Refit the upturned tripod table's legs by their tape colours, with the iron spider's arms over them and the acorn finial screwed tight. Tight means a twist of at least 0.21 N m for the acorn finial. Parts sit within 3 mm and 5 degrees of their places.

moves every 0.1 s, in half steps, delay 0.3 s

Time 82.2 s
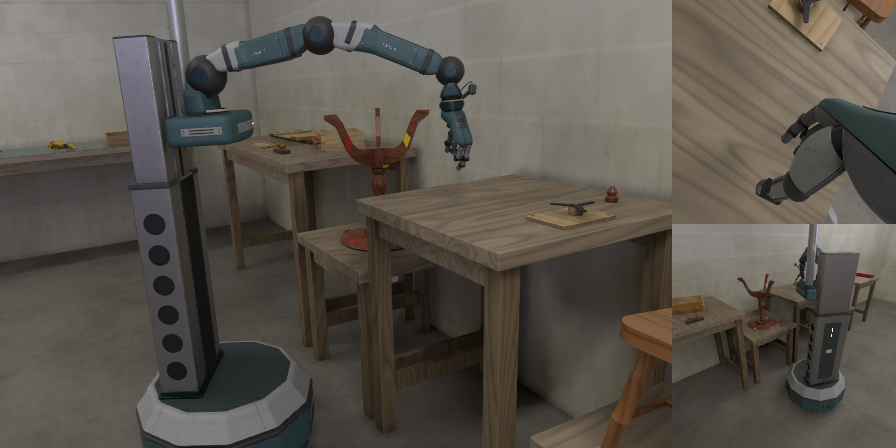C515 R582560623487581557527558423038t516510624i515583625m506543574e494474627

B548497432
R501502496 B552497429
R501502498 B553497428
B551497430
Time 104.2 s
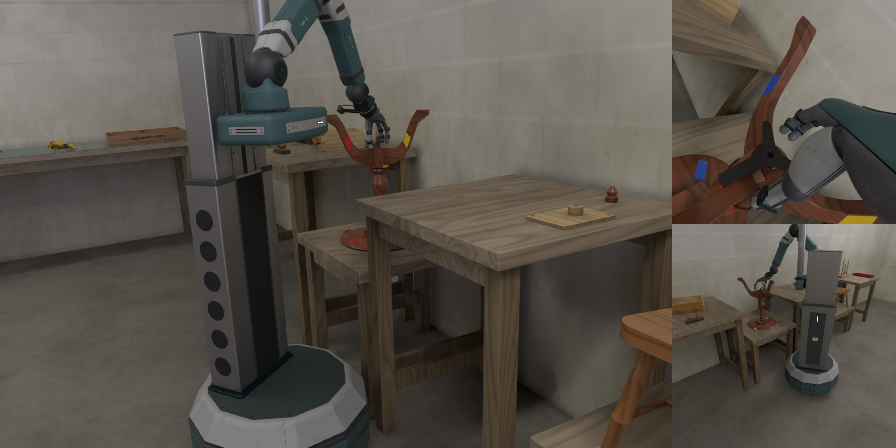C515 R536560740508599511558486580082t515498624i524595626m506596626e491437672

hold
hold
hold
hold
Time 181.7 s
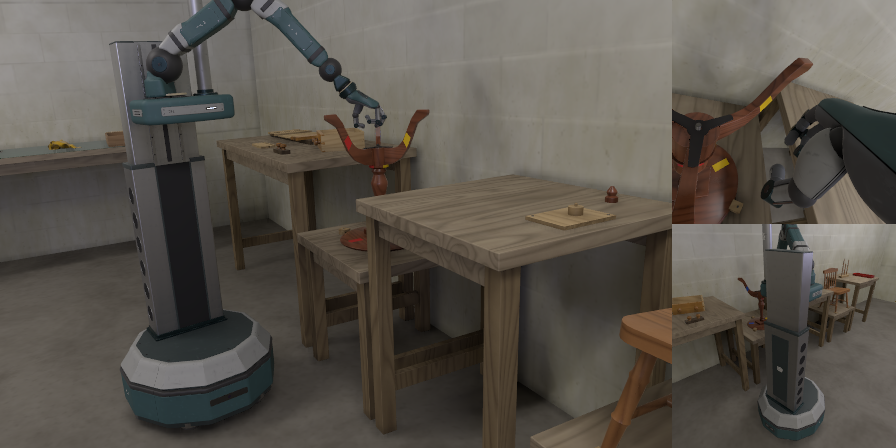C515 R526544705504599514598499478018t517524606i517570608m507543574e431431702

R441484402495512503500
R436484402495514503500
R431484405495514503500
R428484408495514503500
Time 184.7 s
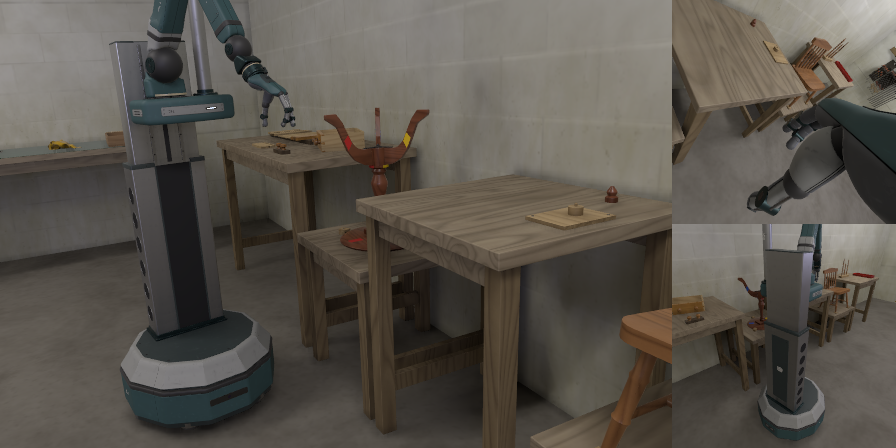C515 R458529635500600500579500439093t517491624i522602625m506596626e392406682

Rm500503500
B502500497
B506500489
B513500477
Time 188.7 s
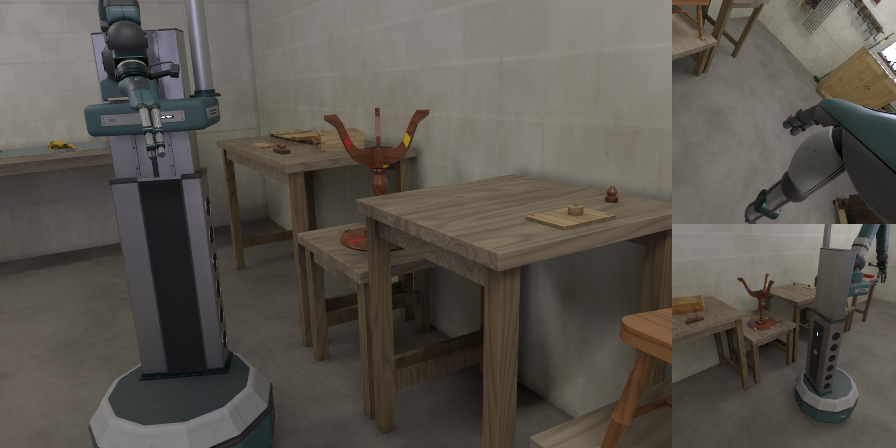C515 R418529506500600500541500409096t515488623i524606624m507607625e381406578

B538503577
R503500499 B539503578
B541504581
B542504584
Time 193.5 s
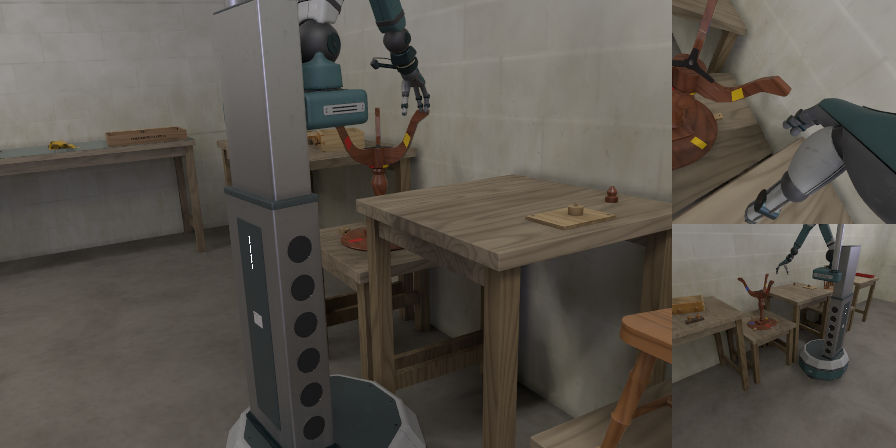C515 R561529676500600500562500578096t515488623i524606624m507607625e514406610

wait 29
R504502499t500502501i500498501m500499500
R526508498500504500500t500517501i500484501m500488500
R551516497500510500500t500517501i500485501
R580526492500516500500i500489500m500488500
R601534486500520500500t500511500i500490500m500488500
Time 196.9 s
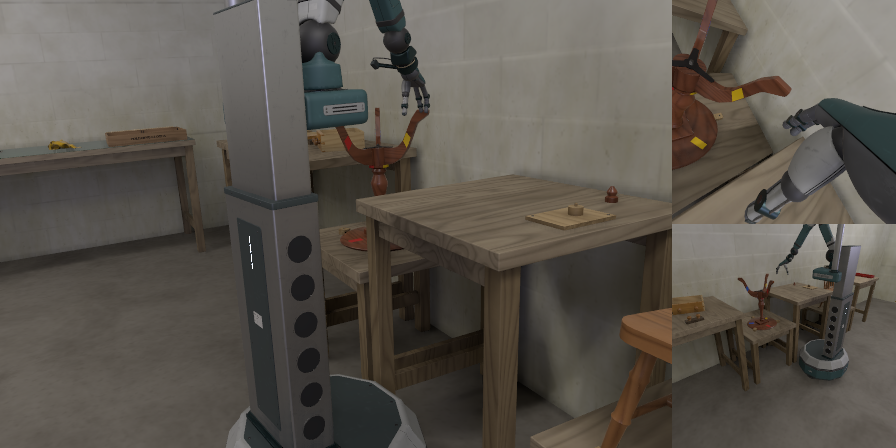C515 R562530676500600500562500578096t515489623i524604625m507606625e515406611

R609536480500520500500t500515500i500489500m500488500
R609536473501520498500i500489500m500488500
R609534467501520498500t500504500i500495500m500488500
R608534463501520498500t500502500i500495500m500495500
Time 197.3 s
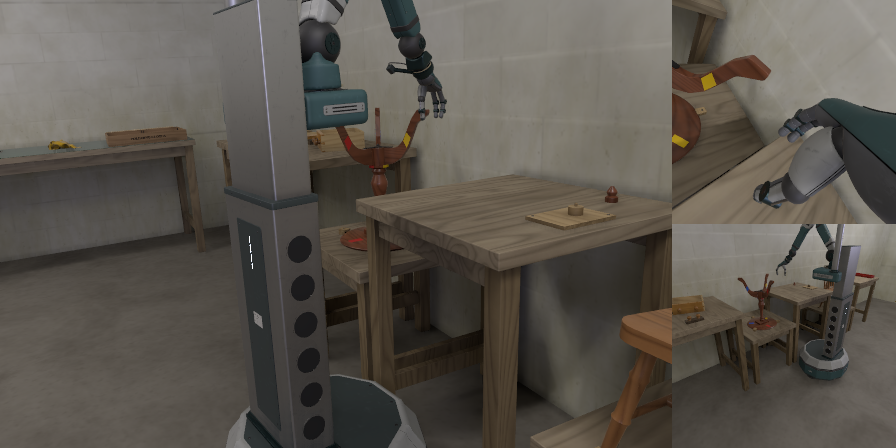C515 R579536674500600500571501570063t515509624i524585626m507588625e526413615

R608534456501520498500t500498500i500499500m500500499
R605534451501518498500t500504499i500496499m500499499
R603532446500518500500t500502500i500498500m500497500
R602532442500518500500t500503500i500498500m500498500
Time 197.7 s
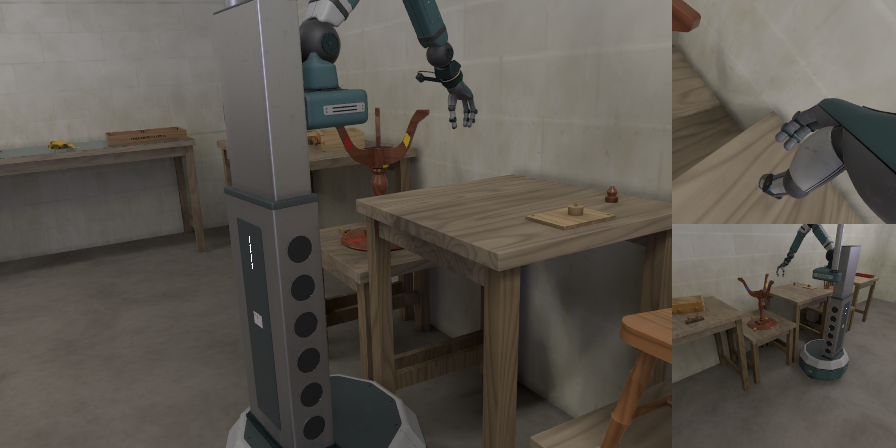C515 R602543668500600500581500559044t515517624i524577626m506577625e539421616

R599532439501518498500t500500501m500499500
R596532436501518498500
R591532430501518498500t500499500
R588530427501518498500
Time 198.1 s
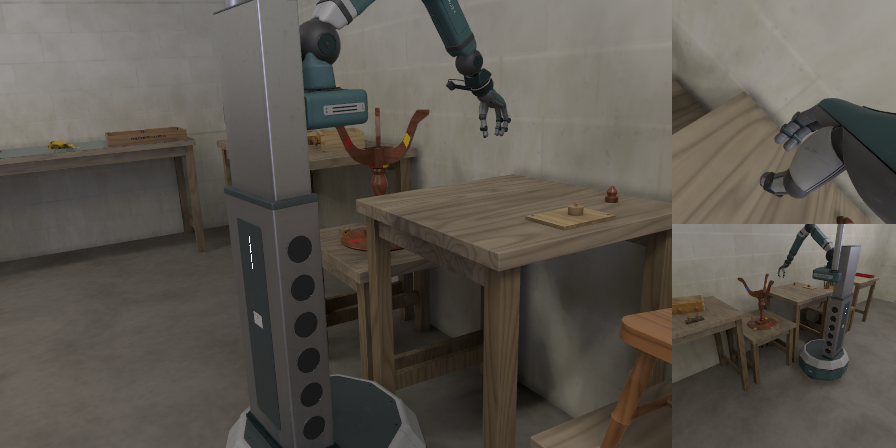C515 R623550657499600500588501547040t515520624i524574625m506575625e551431613

R587530425501518498500
R585530422500516500500
R580530418498516499500
R577528415501516498500
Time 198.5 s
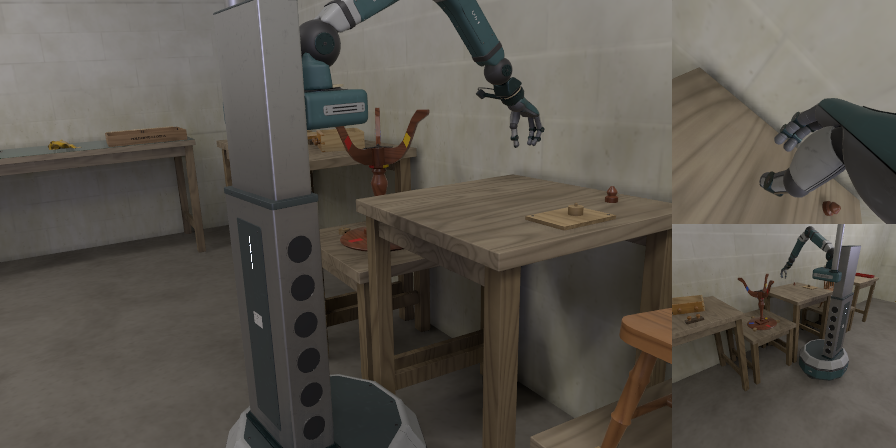C515 R642557643500600500594500535040t515519625i524574625m506575625e561442607

R574528412501516498500
R571528409501516498500
R569528406501516498500
R565528407501516498500
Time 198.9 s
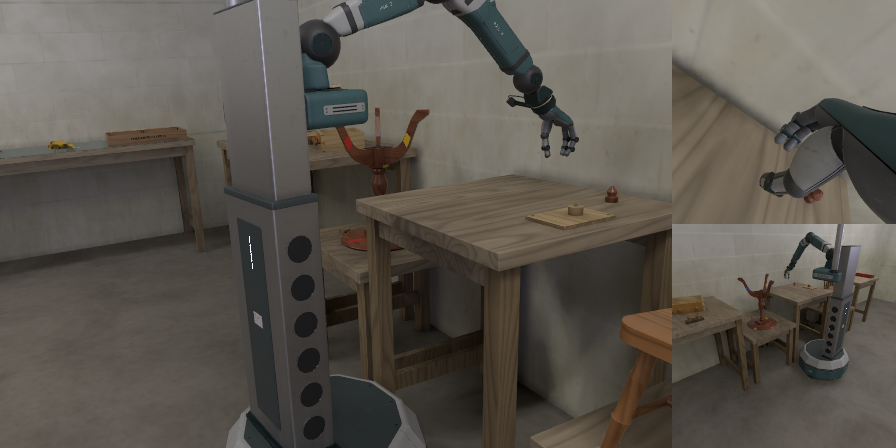C515 R659563627500600500597500523041t515519624i524574625m506575625e569454599

R554524416500514500500
R542520427500510500500
R531514443499508497500
R521510459501506498500
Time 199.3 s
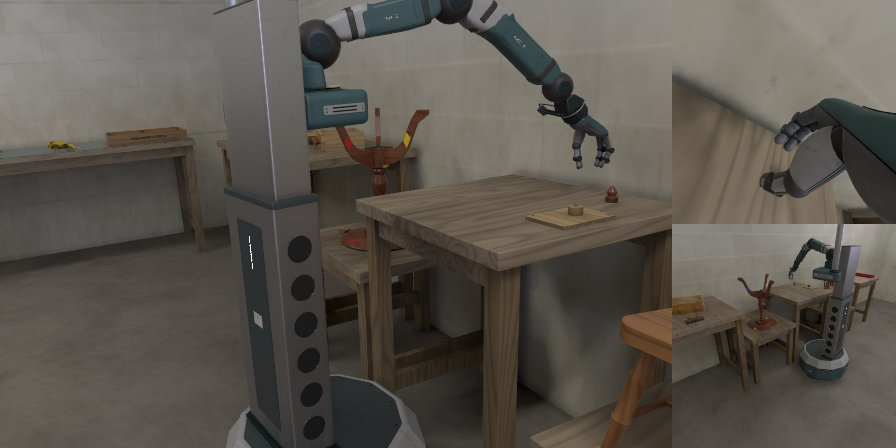C515 R673569608500600500599500512041t515519624i524574625m506575625e574467591

R512506476
hold
hold
R500500500500500500500
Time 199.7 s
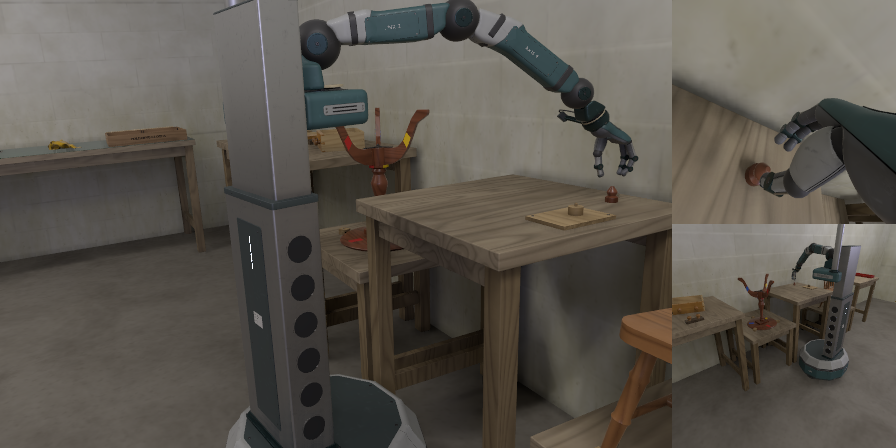C515 R680572597500600500600500506041t515519624i524574625m506575625e575474587

hold
hold
R498510499
R496522499
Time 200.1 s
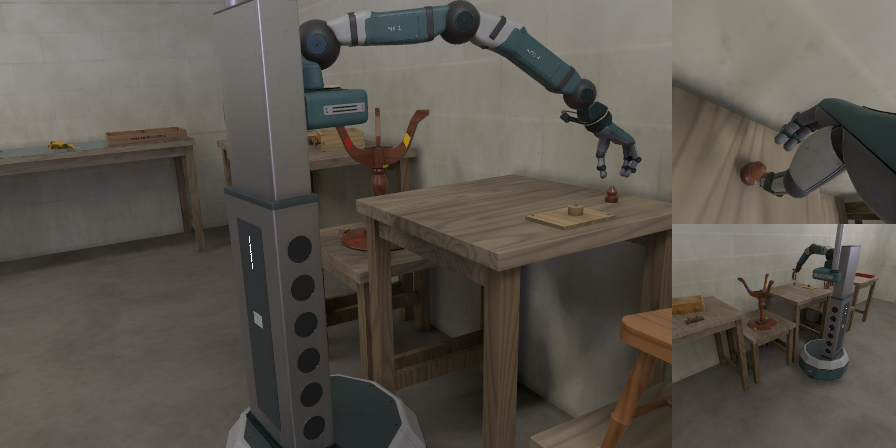C515 R680572596500600500600500506041t515519624i524574625m506575625e575475587

R496536499
R497544497
R497550497
R498546499
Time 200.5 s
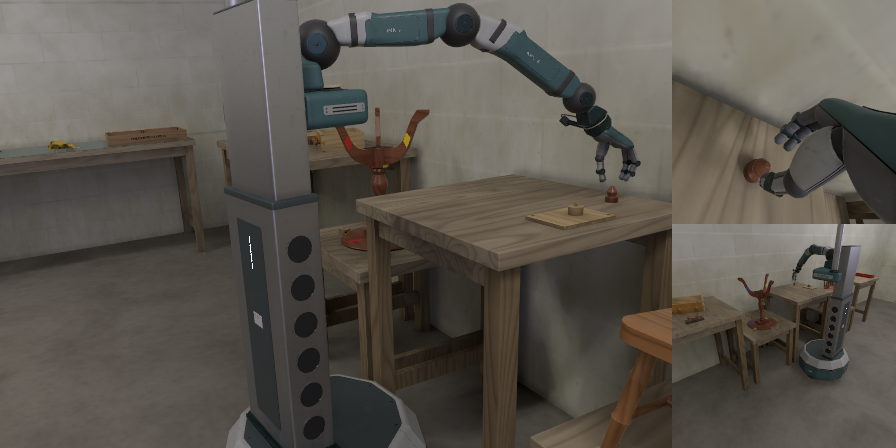C515 R679576596500600500600500506041t515519624i524574625m506575625e576478587

R500528500
hold
R500500500
hold
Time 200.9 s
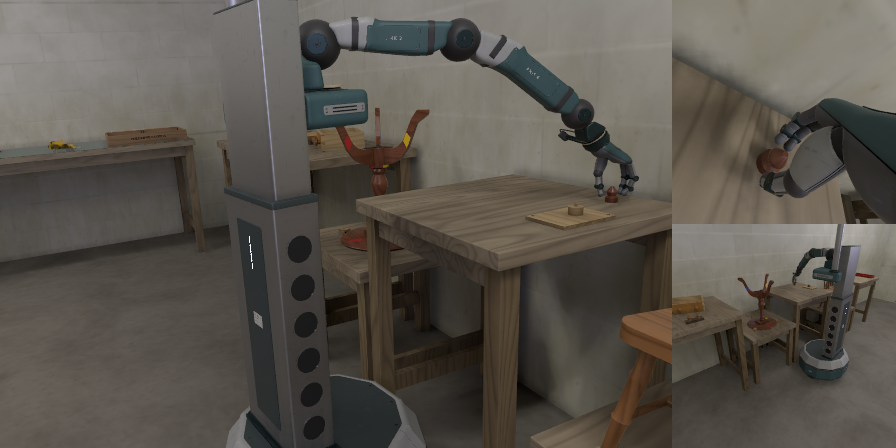C515 R679585596500600500600500506041t515519624i524574625m506575625e576486586

Rt500505500i500495500m500496501
R500498500
Rt500505500i500495500m500495500
Rt500504500i500495500m500494500
Rt500504500i500495500m500494500
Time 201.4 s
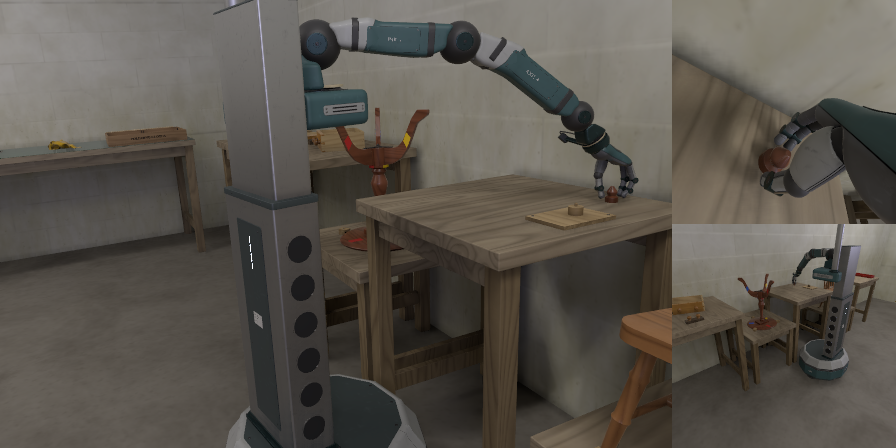C515 R679585596500600500600500506034t515522624i524570626m506572626e576486586

Rt500504500i500494500m500495500
Rt500505500i500494500m500494500
Rt499500500i500499500m500494500
Rt500501499i500498499m500499499
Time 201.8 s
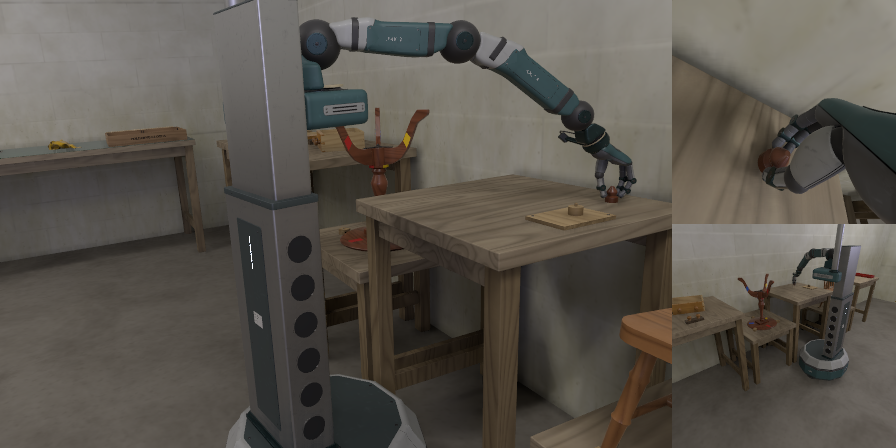C515 R679585596500600500600500506023t516526625i524565626m506565626e576486586

Rt500506499i499497499m500499499
Rt501510498i499496499m500498499
Rm500497499
Rt501508498
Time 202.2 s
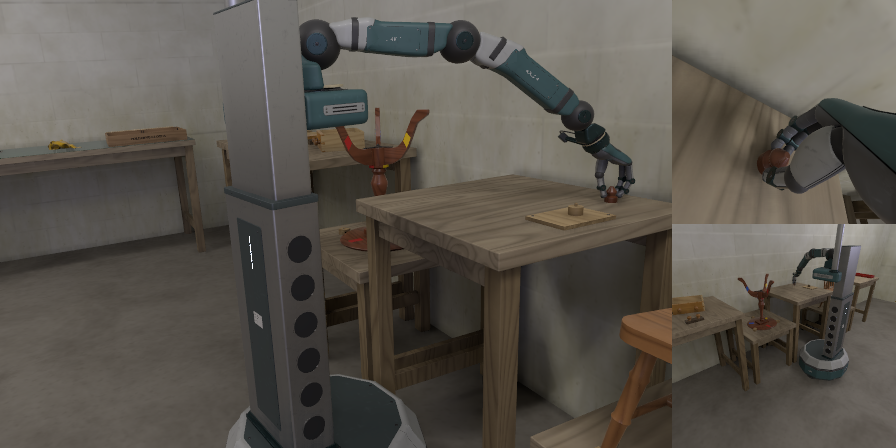C515 R679585596500600500600500506022t515526625i524563625m507563625e576486586

Ri500495499
hold
hold
hold
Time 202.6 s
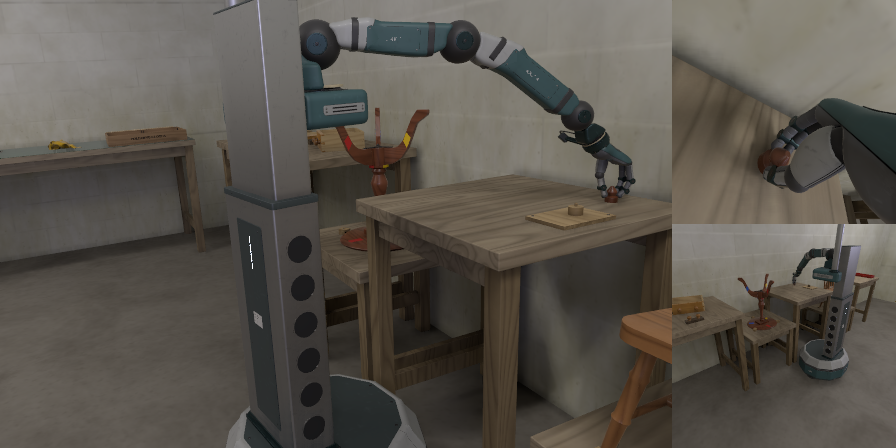C515 R679585596500600500600500506021t515527624i524563626m507564626e576485586

hold
hold
Rm500496498
Rt501508498
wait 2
R500492500
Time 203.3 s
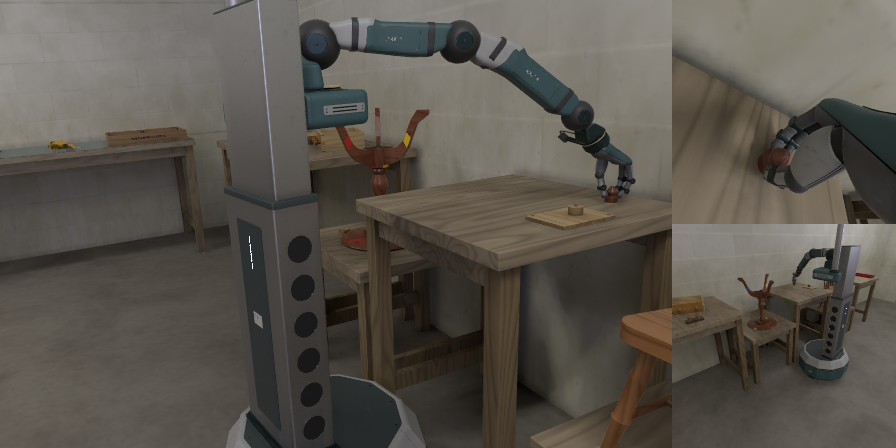C515 R679585596500600500600500506021t515527624i525562626m507564626e576486586

R500482500
R500470500
R500464500t501509498
R500468500i498495498m499496499
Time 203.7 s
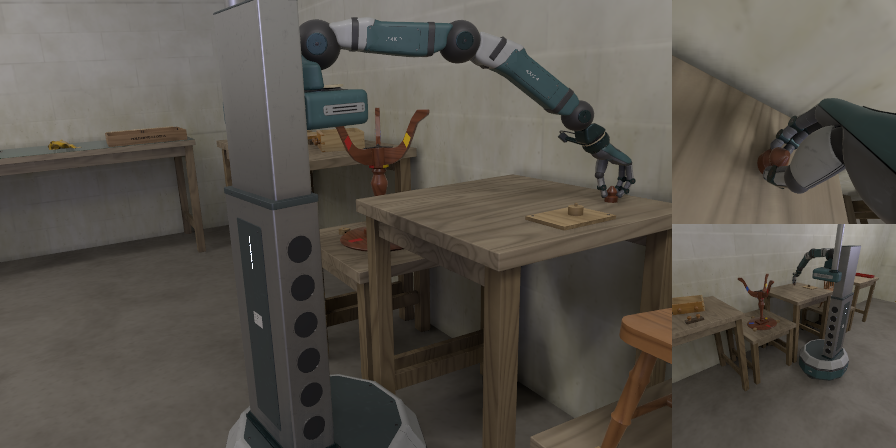C515 R679584596500600500600500506020t515527624i525562626m507563625e576484586

R500474500
R500486500t502509498
hold
Rt501510498i500494499
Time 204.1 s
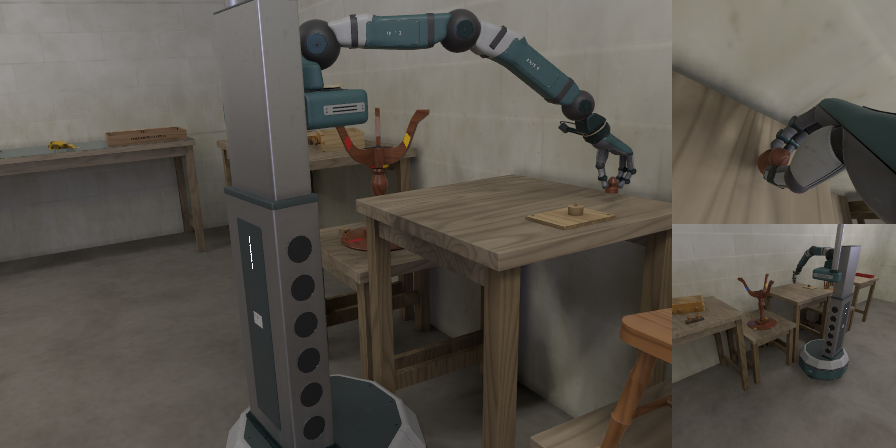C515 R679578596500600500600500506020t515527624i524562626m506563625e576478586

hold
R497498501
R488482511500498500500
R474460523500496500500
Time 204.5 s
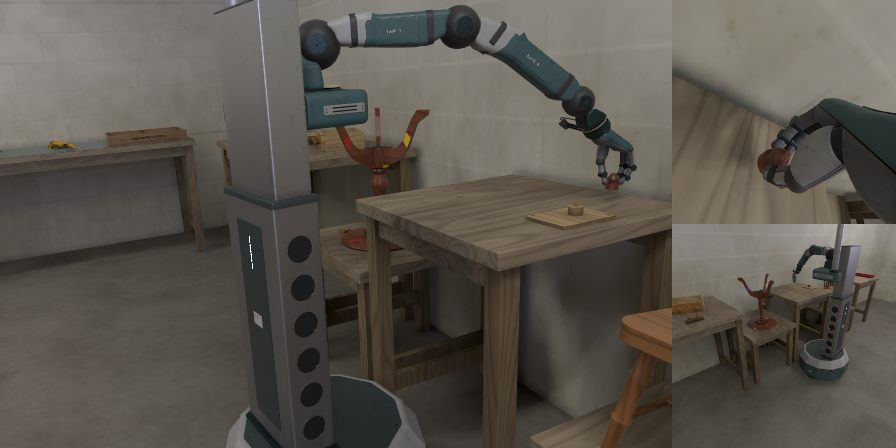C515 R679576596500600500600500506020t516528624i524563626m506563625e576477586

R460436534500494500500
R447420542500494500500
R442414545500492500500
R442414545499492502500
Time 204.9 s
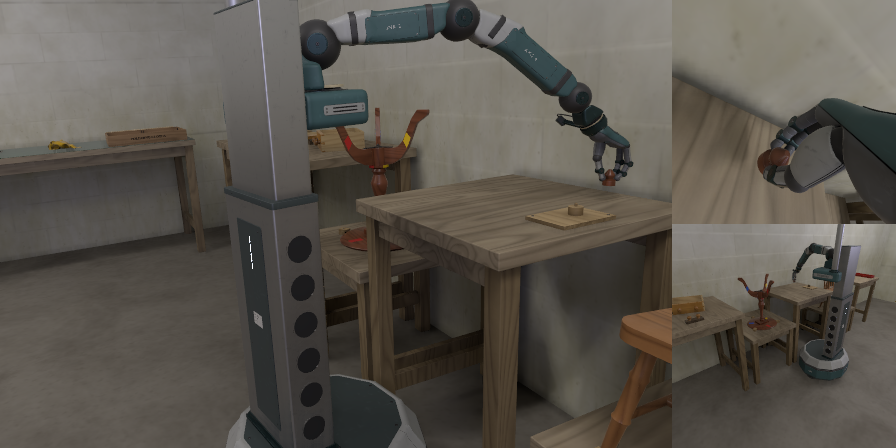C515 R675571599500600500600500508020t516528624i525562626m506563625e574465588

R442414545499492502500
R441414542499492502500
R439412540499492502500
R439412540499492502500
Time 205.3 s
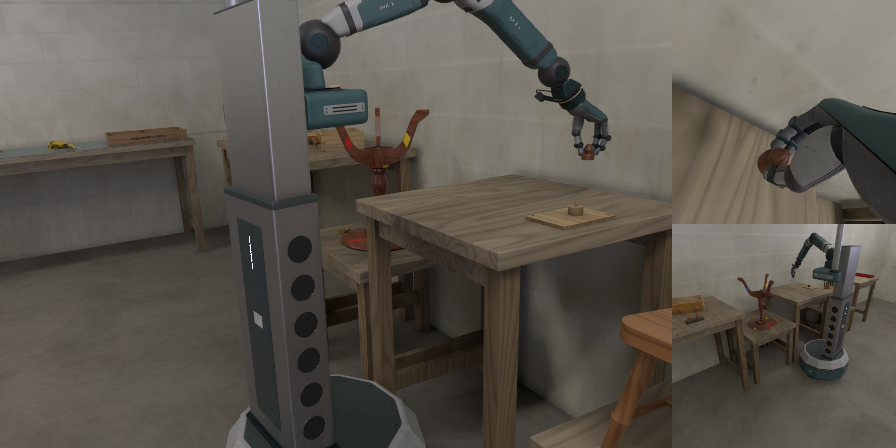C515 R663553608501600500599499513020t516528624i525562626m506563625e565443592

R438416545500492500500
R438422552500490500500
R438434564499486502500
R440448578499484502500
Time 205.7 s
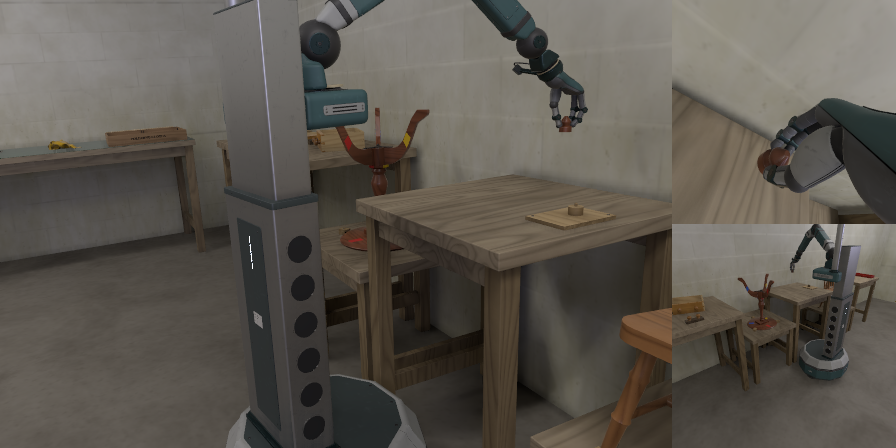C515 R650535616501600500598499519020t516528624i525562626m506563625e553426594

R441468588499482502500i498493498
R443486595499480502500
R443496600500480500500
R441498601502480501500
